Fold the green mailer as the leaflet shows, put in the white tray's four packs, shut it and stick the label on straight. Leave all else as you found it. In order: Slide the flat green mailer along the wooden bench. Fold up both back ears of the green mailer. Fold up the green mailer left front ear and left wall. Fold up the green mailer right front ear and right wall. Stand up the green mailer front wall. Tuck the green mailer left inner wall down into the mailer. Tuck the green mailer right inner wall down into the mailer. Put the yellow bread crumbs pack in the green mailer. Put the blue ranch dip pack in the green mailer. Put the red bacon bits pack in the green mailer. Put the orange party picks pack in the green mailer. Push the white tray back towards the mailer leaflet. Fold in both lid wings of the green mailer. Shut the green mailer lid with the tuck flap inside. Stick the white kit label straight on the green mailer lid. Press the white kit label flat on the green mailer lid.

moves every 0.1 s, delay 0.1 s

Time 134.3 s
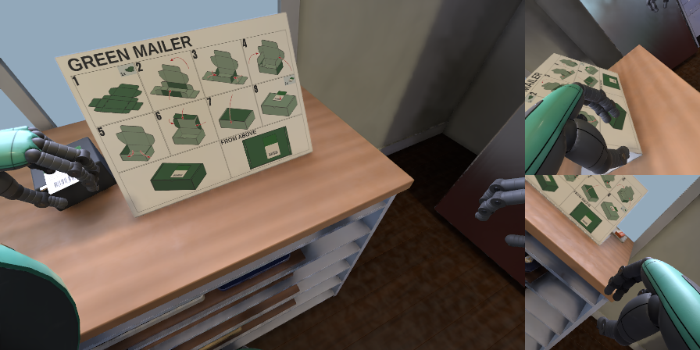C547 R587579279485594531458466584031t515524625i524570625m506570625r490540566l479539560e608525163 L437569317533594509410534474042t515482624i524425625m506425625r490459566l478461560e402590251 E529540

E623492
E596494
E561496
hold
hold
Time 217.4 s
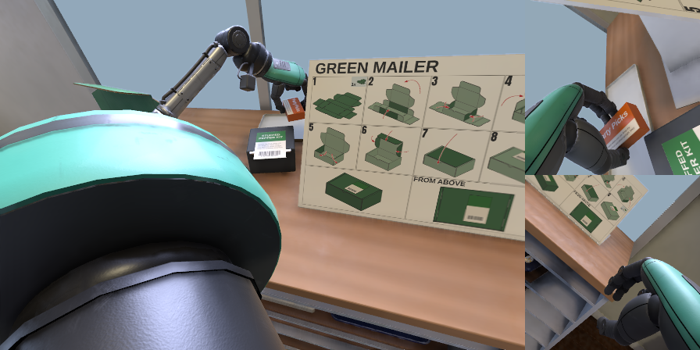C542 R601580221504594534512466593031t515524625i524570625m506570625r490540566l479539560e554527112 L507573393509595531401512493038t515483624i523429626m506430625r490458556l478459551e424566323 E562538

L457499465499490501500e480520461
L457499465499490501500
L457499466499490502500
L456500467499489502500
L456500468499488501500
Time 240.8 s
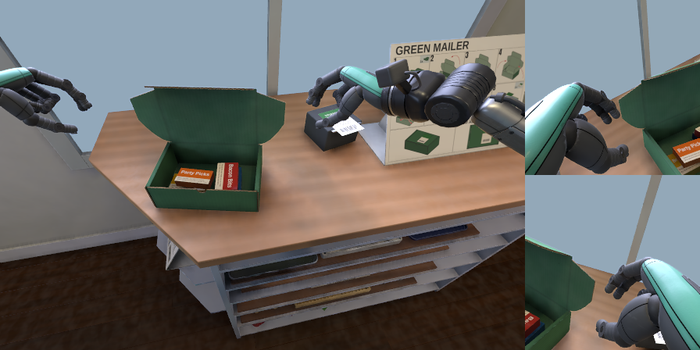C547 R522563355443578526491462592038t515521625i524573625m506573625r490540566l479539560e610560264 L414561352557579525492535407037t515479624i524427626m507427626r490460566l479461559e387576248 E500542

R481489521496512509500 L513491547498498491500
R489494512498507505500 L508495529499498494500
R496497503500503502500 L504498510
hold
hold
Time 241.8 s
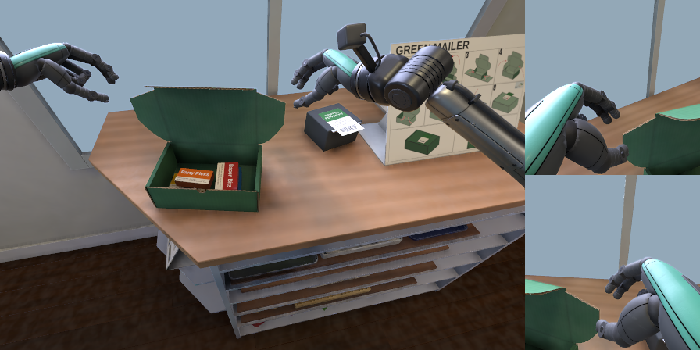C547 R516559363439573531508467594038t515521625i524573625m506573625r490540566l479539560e603564270 L418559367564573525498533406037t515479624i524427626m507427626r490460566l479461559e390574260 E500542

hold
hold
R492509507498500500500 L509509507498501500500
R483519512496501500500 L517518513496501500500
R481522512496501500500 L518521513
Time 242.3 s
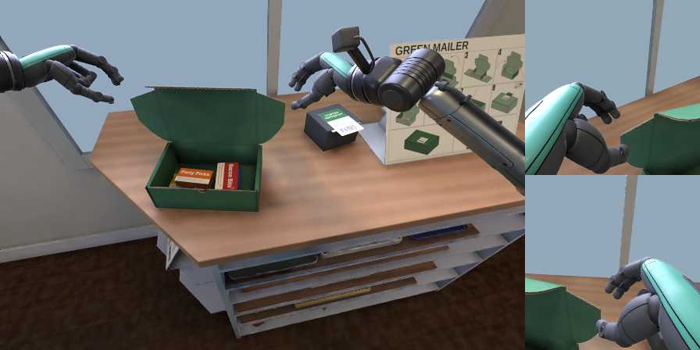C547 R513563365439573529508469595038t515521625i524573625m506573625r490540566l479539560e600566273 L422563371564573522497531405037t515479624i524427626m507427626r490460566l479461559e392574263 E500542

R484519509 L516519508499500500500
R486517506 L515517504
R487515504501500500500 L514514503
R492509503 L509509502
hold
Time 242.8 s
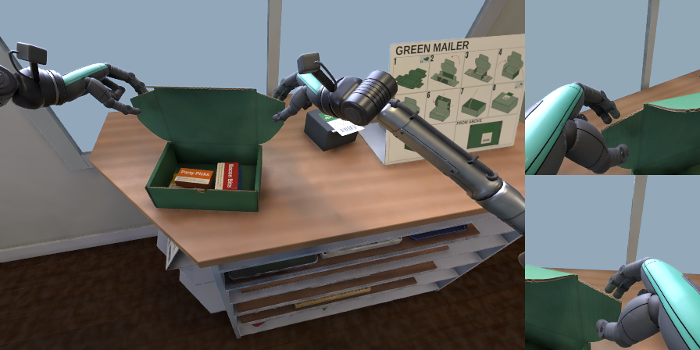C547 R505572369439574528508471595038t515521625i524573625m506573625r490540566l479539560e593570276 L429571373564574521497530405037t515479624i524427626m507427626r490460566l479461559e396578263 E500542

hold
R500499499
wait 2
L500499499
R500499499
L500499499
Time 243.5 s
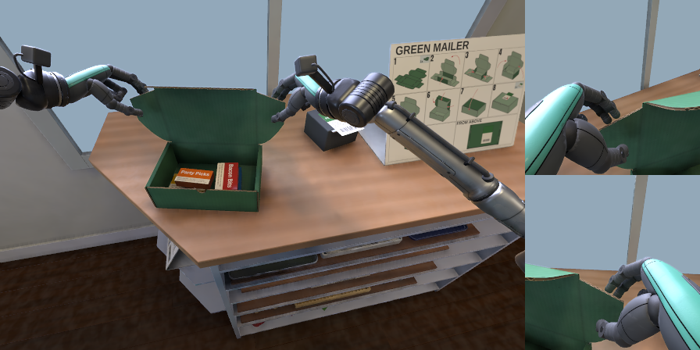C547 R505572369439574528508470595038t515521625i524573625m506573625r490540566l479539560e593570276 L429571373564574521497530405037t515479624i524427626m507427626r490460566l479461559e396578263 E500542

hold
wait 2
Rt500506500i500496500m500495500 Lt500496501i500507500m500506500
hold
Rt500505500i500496500m500495500 Lt500495500i500507499m500506499
Rt500505500i500496500m500495500 Lt500494500i500507500m500506500
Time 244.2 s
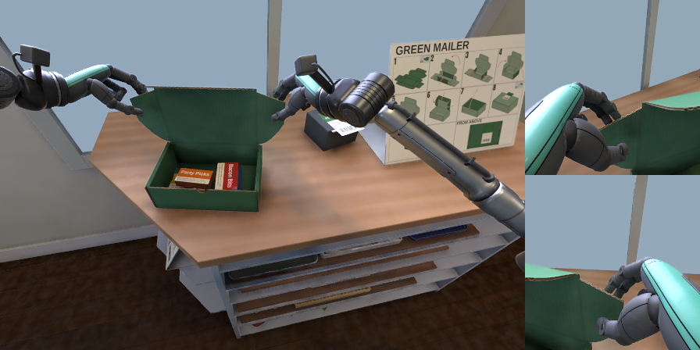C547 R505572369439574528508470595029t515526625i524570625m506569625r490540566l479539560e593570276 L429571373564574521497530405028t515476625i524433626m507432626r490460566l479461559e396578263 E500542

Rt500505500i500496500m500495500 Lt500495500i500506500m500505500
Rt500505500i500496500m500495500 Lt500495500i500505500m500505500
Rt500504500i500496500m500495500 Lt500495500i500506500m500505500
Rt500505500i500496500m500495500 Lt500495500i500506500m500505500
Rt500505500i500496500m500495500 Lt500495500i500506500m500505500
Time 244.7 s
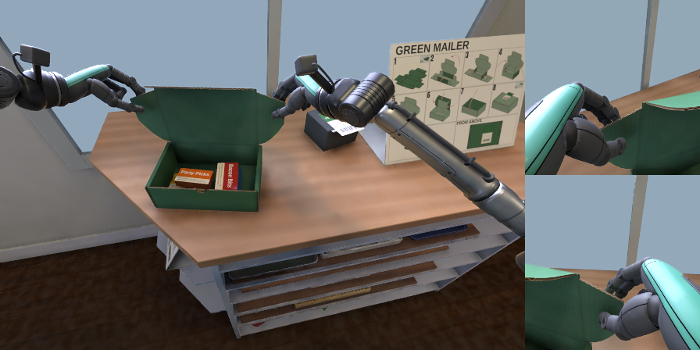C547 R505572369439574528508470595015t515532625i524563625m506561626r490540566l479539560e593570276 L429571373564574521497530405012t515468625i524442626m507440625r490460566l479461559e396578263 E500542

Rt499505500i500496500m500495500 Lt500495500i500501500m500505500
Rt499505500i500496500m500495500 Lt500494500i500500499m500505500
Rt500500499i500495500m500494500 Lt500494500m500505500
Ri500495500 Lt500494500
Rt500498500i500495500m500497500 Lt500496498i499504499m500502498
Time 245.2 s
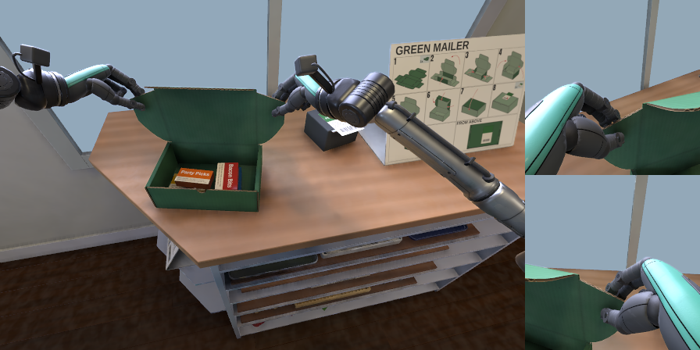C547 R505572369439574528508471595004t515537625i524558625m506554626r490540566l479539560e593570276 L429571373564574521497530405002t515462625i524443626m507447626r490460566l479461559e396578263 E500542

Ri500495500 Lt500491496i499507498m499504497r500500498l500500498
Rt500503500i499499500m500498499 Lt501486494i498509497m499507496r500500497l501500497
Rt501509497i499498498m500496497r500500499l500501498 Lr500500497
Rt501514495i498496497m499494496r500500497l501500497 Lr500500497l501499497
Ri499495497l501500497 Lr500500497
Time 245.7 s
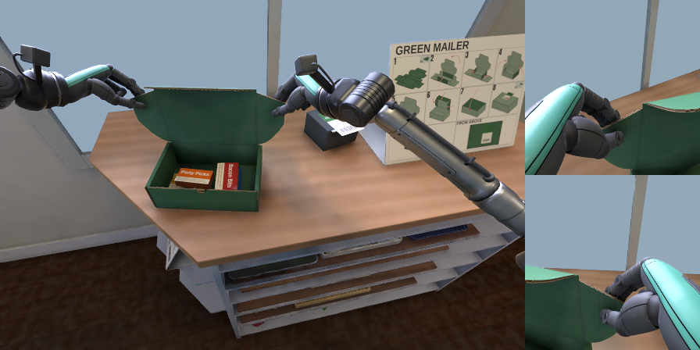C547 R505572369439574528508471595001t515536624i524553625m506550625r490540565l479539559e593570276 L429571373564574521497530405000t516460624i524445625m506448625r490460563l479461557e396578263 E500542

R501499500t501512496i499494498m499493497r500500497l501500497 Lr500500497l500500498
Rr500500497 Lr500500497l500500498
Rl500500498
Rr500500497l500500498 Lr500499497l500499498
hold
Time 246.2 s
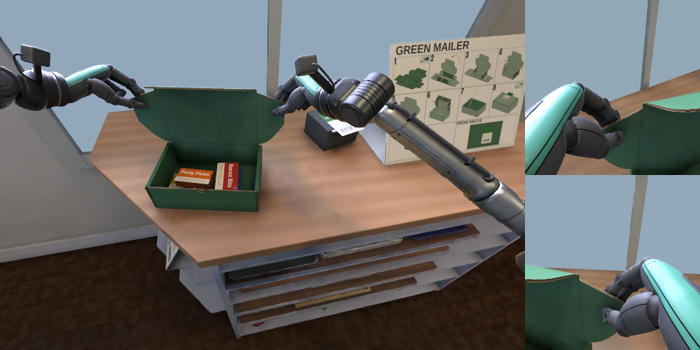C547 R505572369439574528508471595000t515537624i524553625m506550625r490540560l479539554e593570276 L430571373564574521497530405000t516460624i524445625m506448625r490460558l479460553e396578263 E500542

Rt500512496r500501497l500501498
Lr500499499l500499499
hold
Rr500501499l500501499
R500499499500501500500 L500499499500499500500r499499499
R500499498499503500500e501498501 L500499498499496500500
R499499496497507500500r499501499l500501499 L501499495497492500500
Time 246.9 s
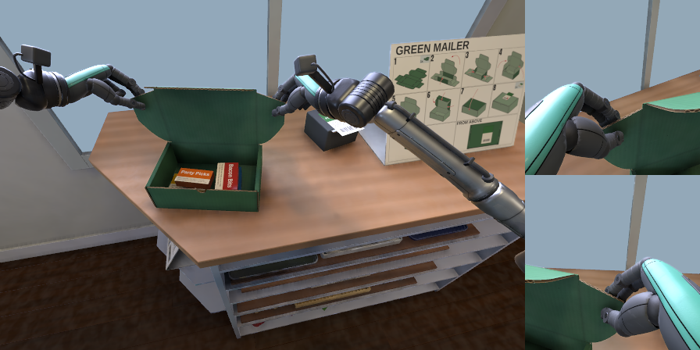C547 R505572368439574529510471595000t515537624i524553625m506550625r490541557l478541552e593570276 L430571373564574522498529404000t515460624i524445625m506448625r490458556l478458551e396578263 E500542

R498499492496512500500 L501499491496486501500
R497499489495516500500 L501499489495482500500
R496499488494518500500 L502500488495481500500
R495500488495519501500i499497499m500492496r500501500 L503500488495482499500
R494501488496519502500 L504501488496482498500i499505498m499509495r500499500
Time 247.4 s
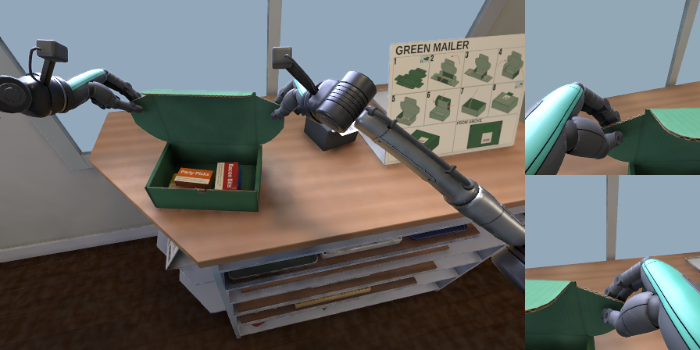C547 R505572364448577537535479591000t514537624i523551624m506551626r490542556l478542551e588573278 L430571368556576533526522406000t514460624i523447625m507446626r490458556l478458551e393579256 E500542

R492501488497518503500 L506502488497481497500
R490501487498518504500i499499500m499490495 L507502487498481496500
R489501487498517506500e477506506 L509502487498482495500
R488503487499517506500 L510503487499482494500
R488504487501517507500t502511496i500496498m498490494 L510504487500482493500
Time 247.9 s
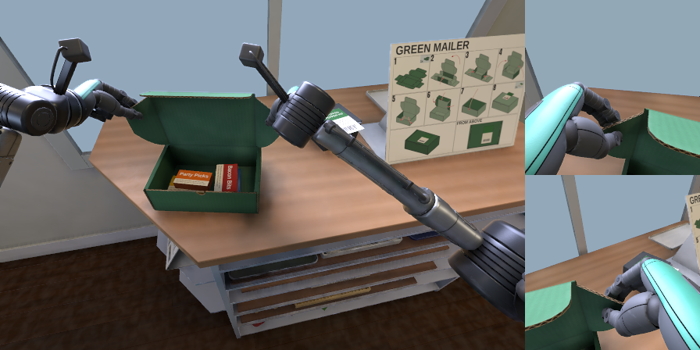C547 R502573358458574552568488573000t514538624i523552625m508551625r490543556l478542551e575578281 L432572362546574550561515422000t514460624i523446625m506447625r490457556l478458551e398586251 E500542

R488505487502517508500 L510506487501483492500
R488506488503516508500 L510507488502484491500
R488506489504516509500t501513496i499497499m498492496 L509508489503484491500
R488507490505515510500 L509508489503484491500
R488508490506514510500e482508495 L510509490504485490500
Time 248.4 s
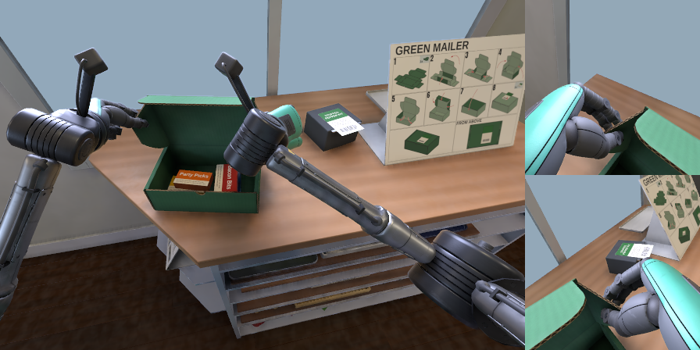C547 R498574353464565567587496550000t515537624i523552625m506550624r490543556l478542551e565583280 L435573357539565566582508444000t515460624i524446625m506447625r490457556l478458551e406594248 E500542

R489509491507513510500e484507495 L510510491505486489500
R489510492507513511500 L510511491506487488500
R490511492508510510500 L509513492507487489500
R491513493508504509500m500493497 L508514493507488493500
R494514493508499508500 L506515493508490496500m499507497
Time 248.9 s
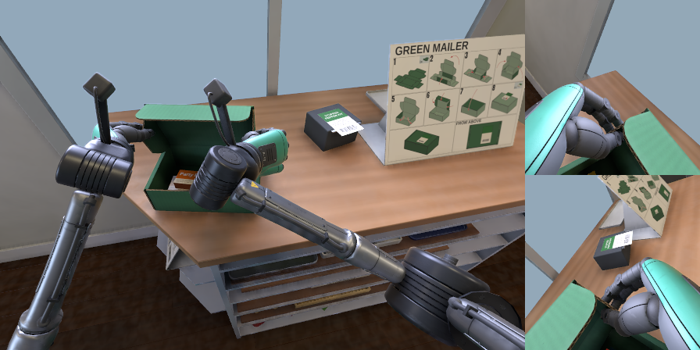C547 R494578348470546584595509529000t515537624i523553625m506551625r490543556l478542551e556589276 L439577351529547584595496469000t515461624i523446625m506448624r490457556l478458551e420602239 E500542

R496515493508494506500 L504516493508491499500
R496516493508490504500 L503518493508492502500
R497517494507487502500e526510480 L501518494509494504500
R499517494507484500500e530509478 L500518495509496506500
R500517493507483498500i499497499m498489495e535503482 L499518495509498507500
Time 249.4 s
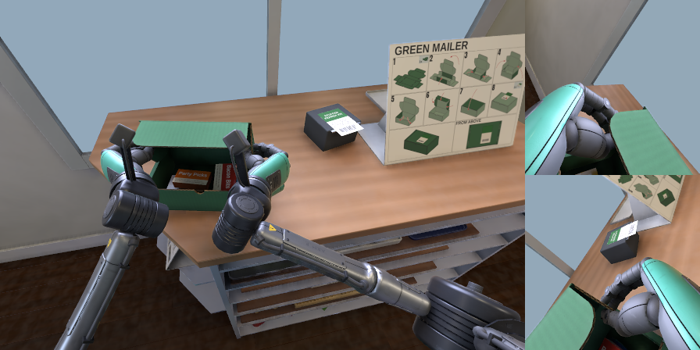C547 R493584344456531584589508544003t514535625i524553625m508554626r490543556l478542551e568594266 L439583347515531594598505482000t515460624i523446625m506448625r490457556l478458551e424604227 E500542

R500515494505486498500 L500516497507499505500
L501511500
R498506498499495500500t500518494i499497499m498487494
hold
hold
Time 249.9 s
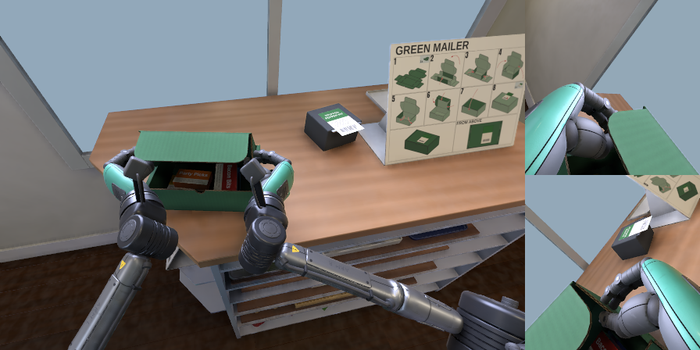C547 R494586343448526581585504553007t515533625i524554625m507555627r490543556l478542551e574593263 L439586345513524596598510484000t515460624i524446625m506448625r490457556l478458551e423604223 E500542

R498506498 L501507502
R498507497 L500508501
R498509496 L500510501
R498509496 L500510500
R498507496498496500500
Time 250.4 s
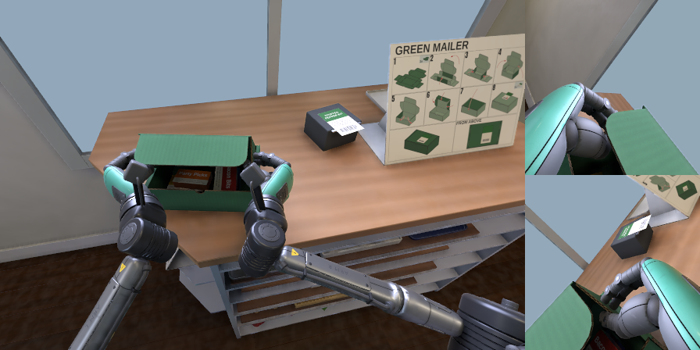C547 R493588342448526582585504553007t515533625i524554625m506555627r490543556l478542551e574594263 L439587344513524596598510484000t516460624i524446625m506448625r490457556l478458551e423604221 E500542

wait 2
R498504498
Rt501514496i500498499m499489495
Rt500505499i500499500m500496499
Rt500499500i500501500m500501500 Lt500486495i499505499
R499503498t500499500i499501500m500501500
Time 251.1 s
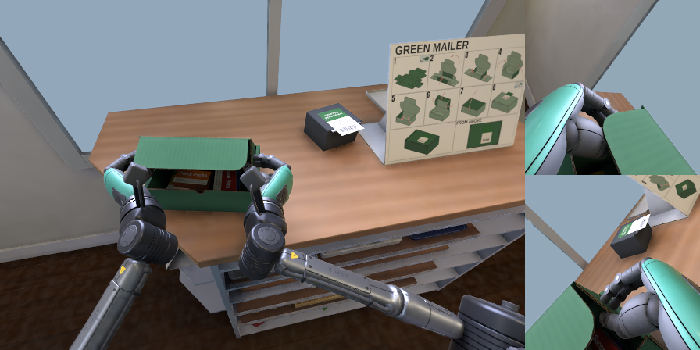C547 R493588342448526581585504553009t514532625i525555625m506556627r490543556l478542551e575594262 L439587344513524596598510484000t516460624i524446625m506448625r490457556l478458551e423604221 E500542

Rt500499500i499501500m500502500
Rt500498500i499502500m500502500
Rt500495499i500507499m500506499r500499501l500499501
R499502501t500491499i501514499m500513498r500498504l500500503
R499501501t500487500i500517500m500516499l500499504
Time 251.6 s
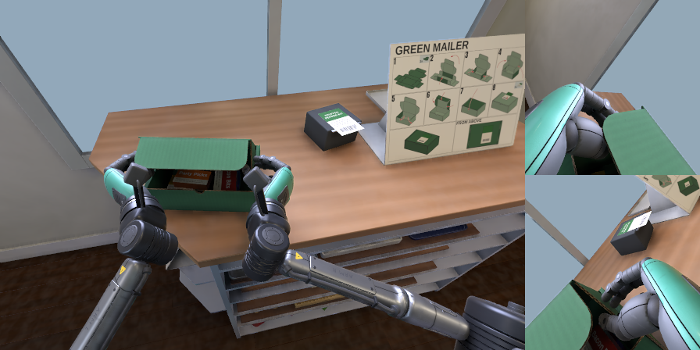C547 R493589341446527579583504555019t514528625i524561625m506561627r490542557l478542552e576594262 L439587344513524596598510484000t515460624i524446625m506448625r490457556l478458551e423604221 E500542

Rt500485500i500515500m500516499r500499507l501498506
Rt501491500
Rt501497499i500504500r500500504l500500502
Rt500501500r500500502l500500501
Rt500501500
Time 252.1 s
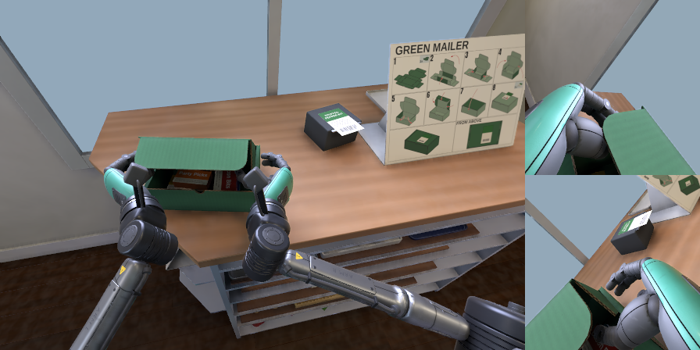C547 R493589341445527579583504556051t515514624i524579625m506579625r490540565l478540558e576594262 L439587344513524596598510484000t515460624i524447625m506448625r490457556l478458551e423604221 E500542

Rr500500501
Rl501500501
R500500498
R501499488l501499501
R504498478
R514494471e518499488
R523488471e527494487
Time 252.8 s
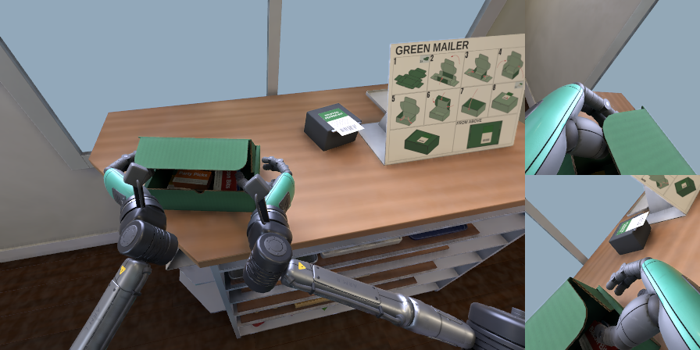C547 R495588334445527579583505556050t515514624i524579625m506579625r490540566l479539560e580594258 L439587344513524596598510484000t515460624i524447625m506448625r490457556l478458551e423604221 E500542

R528480484498499497500e529489492
R528474501497498494500e526484502
R517469517495495490500e514483517
R503467527493494486500e498484530
R491467528492493485500e485484537
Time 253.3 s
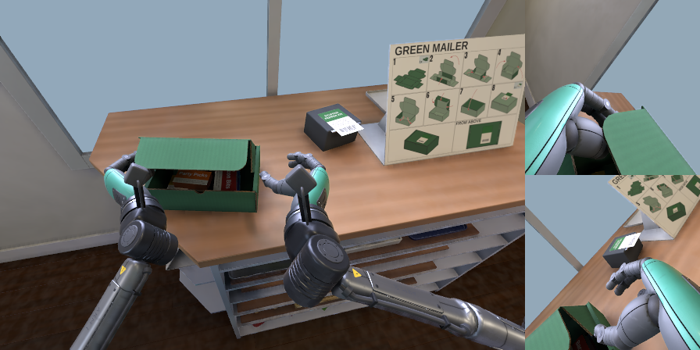C547 R506576332445538574580499560050t515514624i524579625m506579625r490540566l479539560e589587263 L438587344513524596598510484000t515460624i524446625m506448625r490457556l478458551e422604221 E500542

R484469524491492485500e479483538
R478473519491491485500e474483537
R473476515491490486500e470481535
R469480512491490486500e468480533
R466484509492490486500e465478530 Lt499486495i499505498
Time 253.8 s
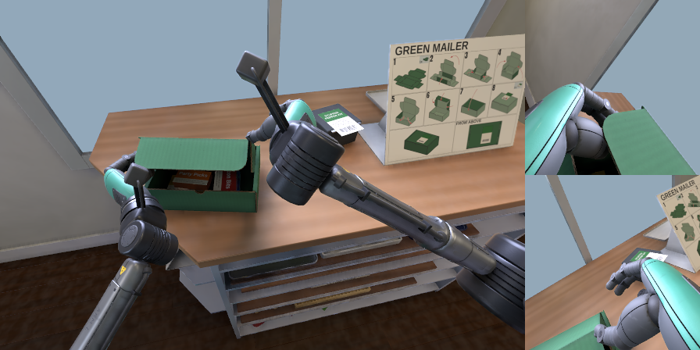C547 R495562342448564557567489574050t515514624i524579625m506579625r490540566l479539560e574577283 L438588344513524596598510484000t515460624i524446625m506448625r490457556l478458551e423604221 E500542

R463488506492490487500e464478525
R462491505491490487500e467472524
R461494504491489487500e473463523
R462497503491489487500e476459521
R464499502492489487500e476459516
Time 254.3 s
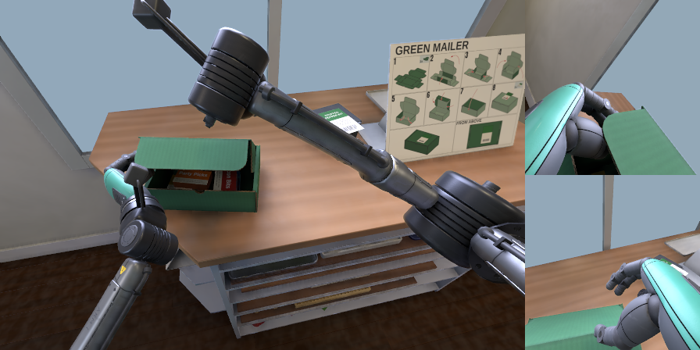C547 R475557344459584535547487587050t515514624i524579625m506579625r490540566l479539560e557559296 L439588344513524596598510484000t515461624i524447625m506448625r490457556l478458551e423604221 E500542

R466503502492489487500e476461512
R468504502491490488500e475465508
R471506502491490488500e473474503
R475507501491489488500e475475501
R478509501491488488500e478472500
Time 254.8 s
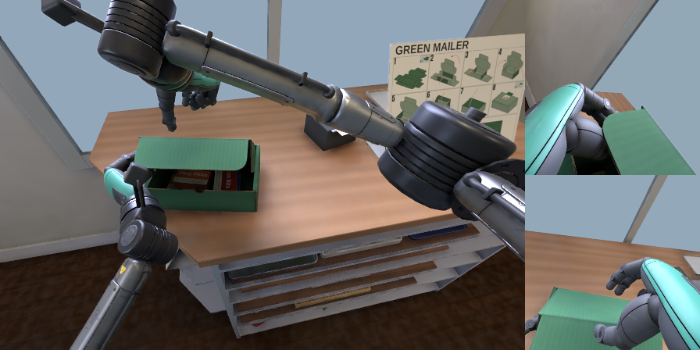C547 R458560343477596513526493596050t515514624i524579625m506579625r490540566l479539560e543541299 L439588344513524596598510484000t515461624i524447625m506448625r490457556l478458551e423604221 E500542

R483510501491489488500e481472498
R487509502491489488500e483474496
R492511502493491490500e487480496
R496515501495493493500e491488498
R499519500499496496500e497494500
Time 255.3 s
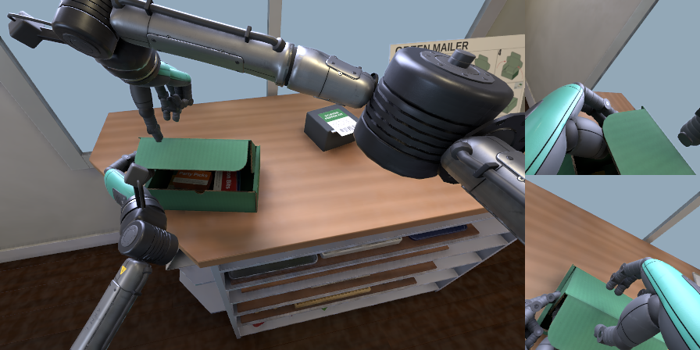C547 R452566342498600495506505600050t515514624i524579625m506580625r490540566l479539560e534529298 L439588344513524596598510484000t515461624i524447625m506448625r490457556l478458551e423604221 E500542

R500521499e504497500
R500513500502500500500
R500504500
R500502500500500500500
hold
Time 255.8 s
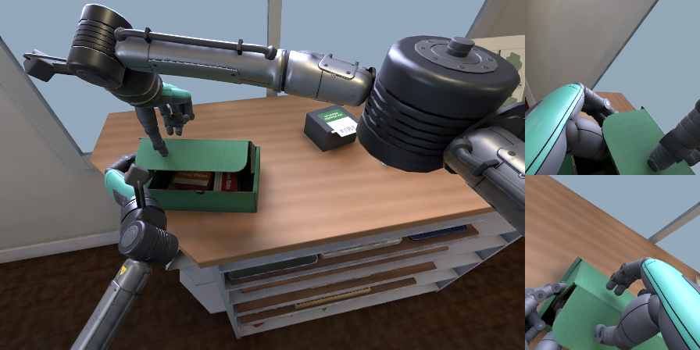C547 R452573342500600496504504600050t515514624i524579625m506579625r490540566l479539560e535529298 L439588344513524596598510484000t515461624i524447625m506448625r490457556l478458551e423604221 E500542

Lt500489496i499504499m500505498
Lt500496499i500501500m500502499
Lt500501500i500499500m500499500
Lt500501500i500499500m500499500
L501504502t500502500i500498500m500498500
Lt499502500i500498500m500497500
Lt499506500i500494500m500493500r500501501l500501501
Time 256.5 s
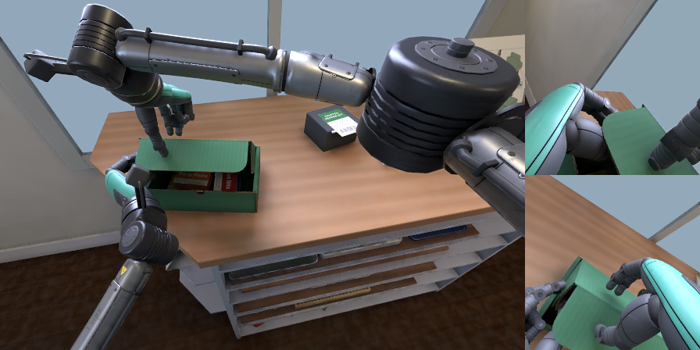C547 R452573342500600496504504600050t515514624i524579625m506579625r490540566l479539560e535529298 L439589344513525596598510484004t515463625i524444625m506445625r490457556l478458551e423604220 E500542

Lt500508500i500491500m500491500r500500503l500500503
Li500493500r500501504l501502505
Lm500496500r500501503l501501503
Lr500503504l501502504
Lr500502504
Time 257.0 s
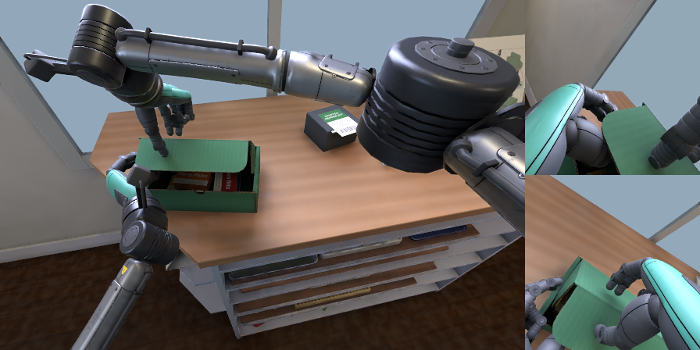C547 R452573342500600496504504600050t515514624i524579625m506580625r490540566l479539560e535529298 L439589344514526596598510483020t515471625i524436625m506436625r490459561l479460556e423604221 E500542

hold
Lr500500502l500500502
L500500499r500500502
hold
Rt500501500 L499500498500501500500
L497500491499507499500
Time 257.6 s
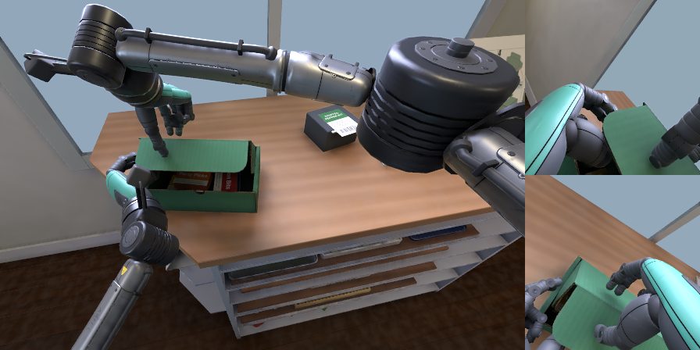C547 R452573342500600496504504600050t515514624i524579625m506579625r490540566l479539560e535529298 L439589344514526596598510483021t515471625i524436625m506436625r490460566l478461559e422603220 E500542

L495499484499513497500
L494499480498517496500e458478471
L494500481497518496500e454471473
L491502490497518496500e454467481
L486504500498518496500e455464491
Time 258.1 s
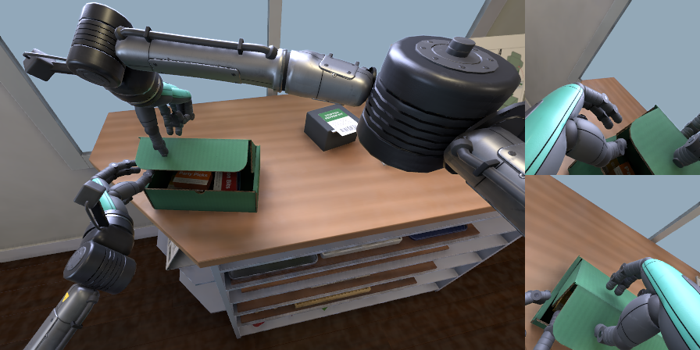C547 R452573342500600496504504600050t515515624i524579625m506579625r490540566l479539560e535529298 L437590335540528587590503457021t515471625i524436625m506436625r490460566l478461559e401590207 E500542

L482507506498518495500
L482508511498519495500
L488507520497519496500
Rt501500500 L496507529497517496500
L502509532498514496500
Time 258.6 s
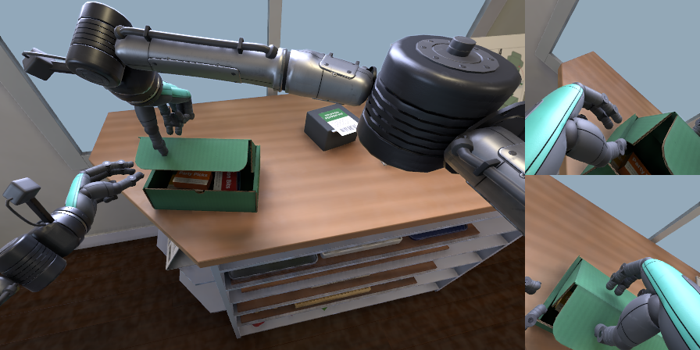C547 R452573342500600496504504600050t515515624i524579625m506579625r490540566l479539560e535529298 L430593341570526567570493429021t515471625i524436625m506436625r490460566l478461559e381572216 E500542

L504512529498511497500
L503516517499507499500
R500500499501500500500 L501519505
R500503498505500500500 L501513500
R500508498510500500500 L502508499t495499499
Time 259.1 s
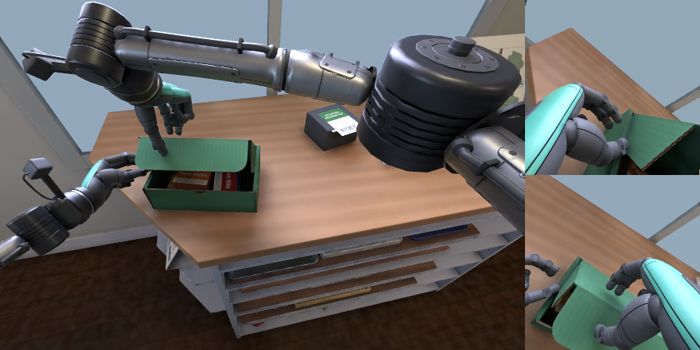C547 R452573342500600496504504600051t515514624i524579625m506580625r490540566l479539560e535529298 L431599350580524556559489420021t519472625i524436625m506436625r490460566l478461559e379571226 E500542

R500512498513500500500t500499500 Lt492500499
R500514499514500499500 Lt490500500
R500514501513500499500 L501505501t489500500
R500514502510500499500 Lt488500500
R500515504508500500500e500511500 Lt486500499
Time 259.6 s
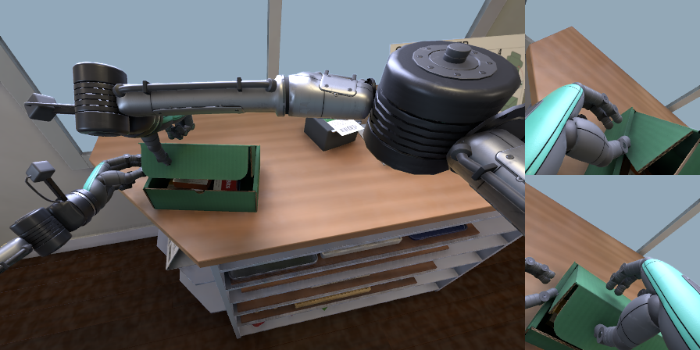C547 R452579342501598521504479598051t515513624i524579625m506580625r490540566l479539560e536531299 L431600350580524556559489420020t521471624i524436625m506436625r490460566l478461559e380571226 E500542

R500515505507500500500e500515500 Lt486500499
R501516506505500499500e500515500 Lt485500499
R501515506504500499500t500503501e500513500 Lt484500499
R501510505t500504501e500508500 Lt483501499
Rt500506500 Lt483501499
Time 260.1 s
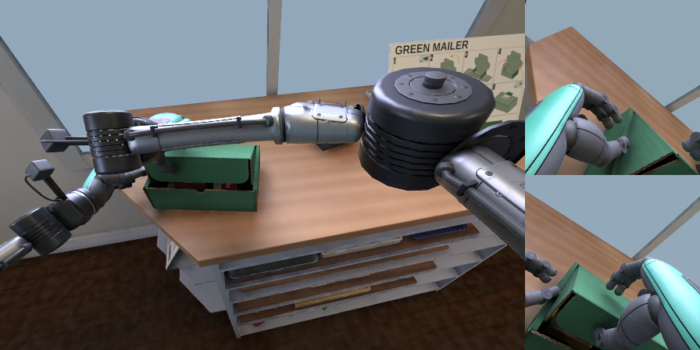C547 R451585343501596530503470595055t515509625i524579625m506579625r490540566l479539560e536537299 L431599350580523556559489420020t519471624i524436625m506436625r490460566l478461559e379571227 E500542

Rt500508500 Lt482501498
Rt500509500 Lt482501498
Rt500509500 Lt481501498
Rt500510500 Lt481501498
R501502505 Lt480501498
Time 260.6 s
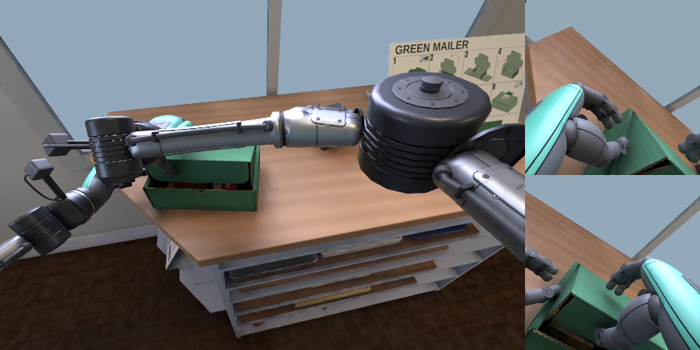C547 R451585343501595530503470595054t515511625i524579625m506579625r490540566l479539560e536537299 L431599350580523556559489420020t518471624i524436625m506436625r490460566l478461559e379571227 E500542

Rt500510499 Lt480501498
Rt500510499 Lt479501498
hold
Lt479501497
Rt500508499 Lt478501497
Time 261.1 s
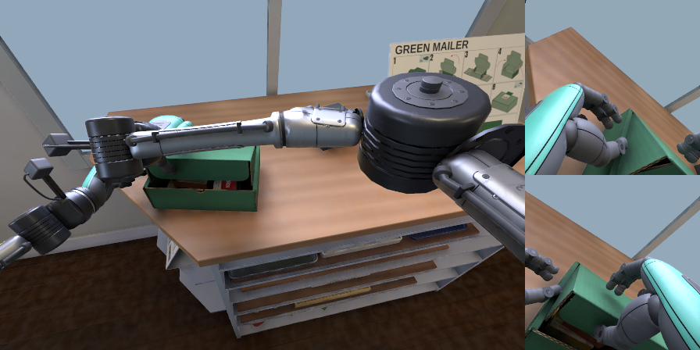C547 R451585343501595530503470595050t515515624i524579625m506579625r490540566l479539560e536537299 L431598351580523556559489420020t517470624i524436625m506436625r490460566l478461559e379571227 E500542

R501503504502500500500
R500506502505500500500
R500509500507499499500e501511499 Lt478502497
R500510498509499499500t500505500e501518498
R500510497510500500500e501520497
R500511497510500500500t500502500e500521497 Lt479503498
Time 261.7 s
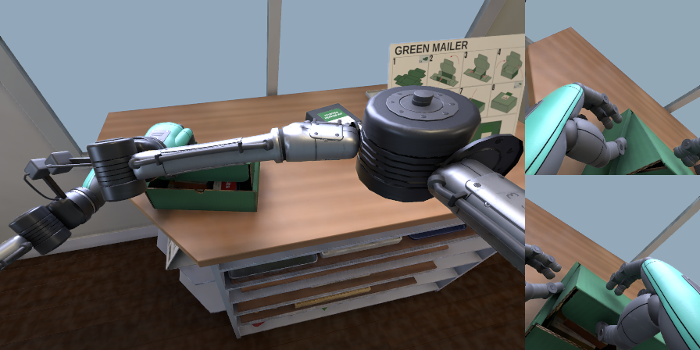C547 R451588342501591541502459591046t515519624i524579625m506580625r490540566l479539560e536544298 L431599351580523556559489420020t516470624i524436625m506436625r490460566l478461559e379571227 E500542

R500510497509500499500e499518497
Rt501499501e499511498 Lt480503498
R500503502502500500500t500498501
Rt501498501
Rt501497500
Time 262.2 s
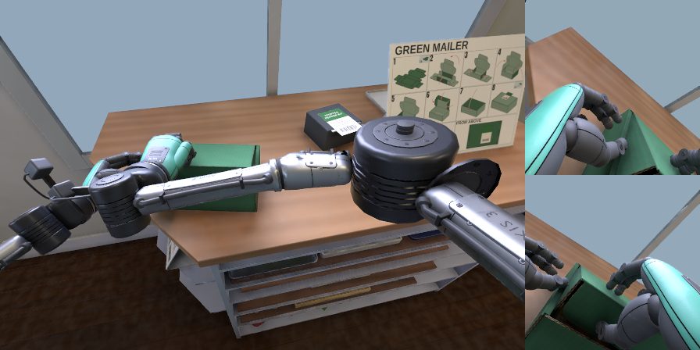C547 R451590340501587550502450587047t514518624i524580625m506580625r490540566l479539560e536548297 L431598351580523556559489420020t516471625i524436625m506436625r490460566l478461559e379571227 E500542

Lt480503498
Rt501497500
Lt481504498
hold
Rt501499501
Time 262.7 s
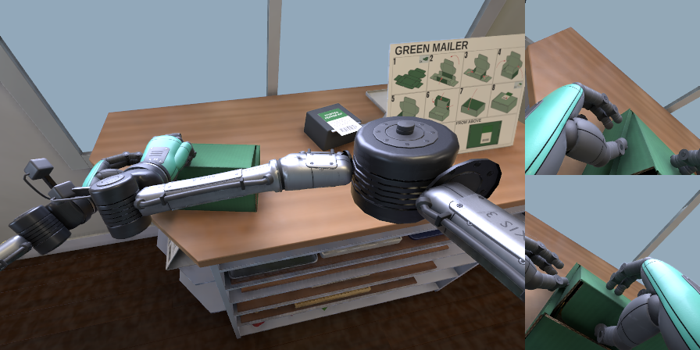C547 R451590340501587550502450587050t515515624i524580625m506580625r490540566l479539560e536548297 L431598351580523556559489420020t516471625i524436625m506436625r490460566l478461559e379571227 E500542

Rt501498501
R500503500499500500500t501492500i500506500m500506500 Lt482504498
R500503495497500500500t501491500i500507500m500507500e501506499
R500504492495501499500t501492500e501511497
R500505492494500500500t500497500e501512497
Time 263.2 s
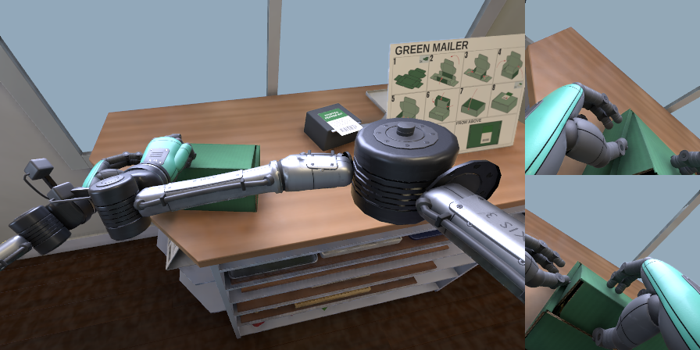C547 R451590338501588547502453588064t516506625i524585625m506585625r490540566l479539560e536551297 L431599351580523556559489420021t517472624i524436625m506436625r490460566l478461559e379571226 E500542

R499508493493500500500t499501500e501515496
R500513494492500500500t499502500e501518495
R500516496493500500500t499502500i499496501m500496500e501516495
R500517497495500500500
R500516498496500500500i499495500m499494500
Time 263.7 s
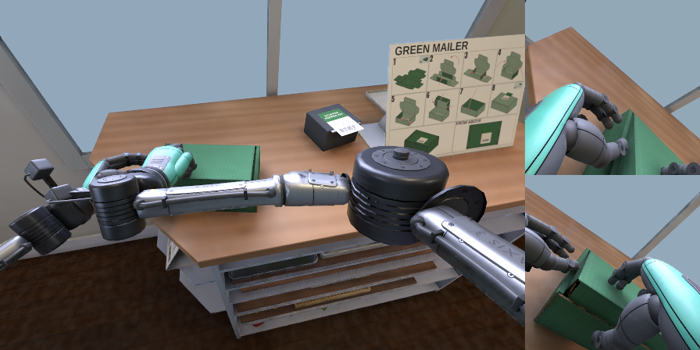C547 R451595334501593537502463593069t515506625i524589625m507590625r490540566l479539560e537557295 L431599351580523556559489420021t517472624i524436625m506436625r490460566l478461559e379571226 E500542

R500514499m499493500
R500511500i500496500m499493500
Rm500493500 Lt482503499
Ri500498500m500493500
Rm500492500
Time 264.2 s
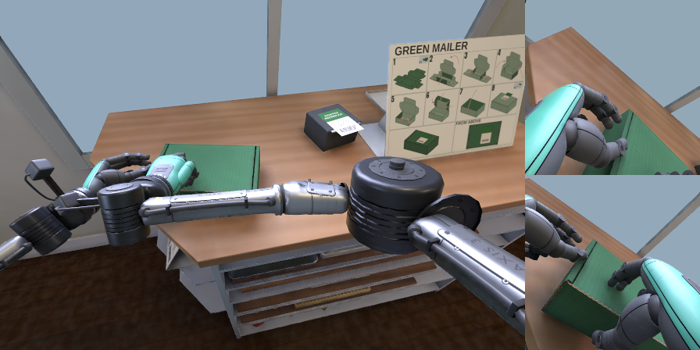C547 R451599334501594535502465594066t515507625i523586626m506589625r490540566l479539560e537560294 L431599351580523556559489420021t517471625i524436625m506436625r490460566l478461559e379571227 E500542

Rt500499500m500494500 Lt482504498i500499500m500499500
R499496500t500504500i500494500m500492500 L499497500t482510498i500494500m500494500
R499482499t500510500i500489500m500488500 L497477500499500503500t482515498i500491500m500491500e486474503
R502471499500500500500t500510500i500488500m500488500 L497471499502504505500t486516498m500492500
R508471498502499500500t500510500i500488500m500488500 L499480500505510508500t503506500
R517479500505498500500t500510500i500495500m500495500 L500492501506514510500t512497501
